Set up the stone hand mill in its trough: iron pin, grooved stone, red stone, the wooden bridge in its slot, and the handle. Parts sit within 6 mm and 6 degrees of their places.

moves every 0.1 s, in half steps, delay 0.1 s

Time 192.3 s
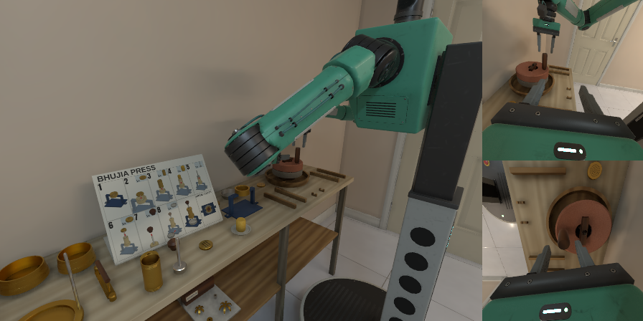C518 R584582576499600500419499559050e676541590 L548578509571517569570500428070e507538382

R520424481e500454527
R518448482e502462521
R514470488
R508486494
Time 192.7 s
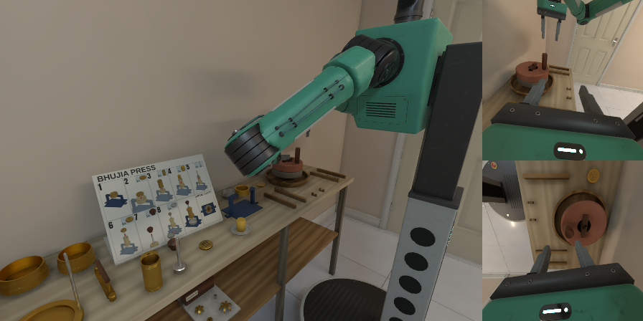C518 R588568573499600500419499559050e676533595 L548578509571517569570500428070e507539382

R503492496
hold
hold
hold
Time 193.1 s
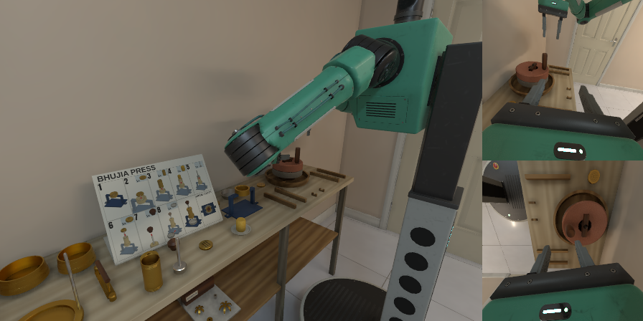C518 R588567572500600500419500559050e676532595 L548578509571517569570500428070e507539382

hold
hold
hold
hold
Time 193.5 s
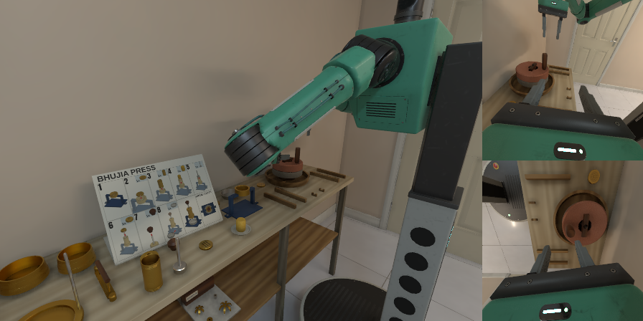C518 R588567572500600500419500559050e676532595 L548578509571517569570500428070e507539382

hold
hold
hold
hold
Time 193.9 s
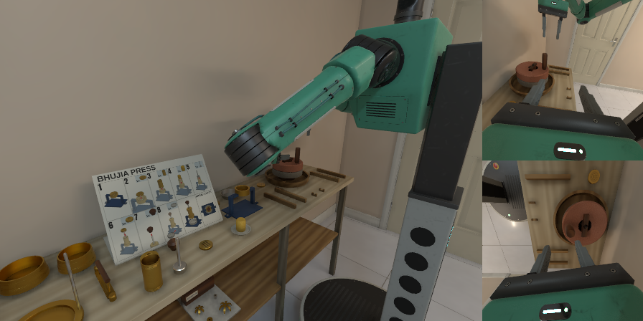C518 R588567572500600500419500559050e676532595 L548578509571517569570500428070e507539382

done
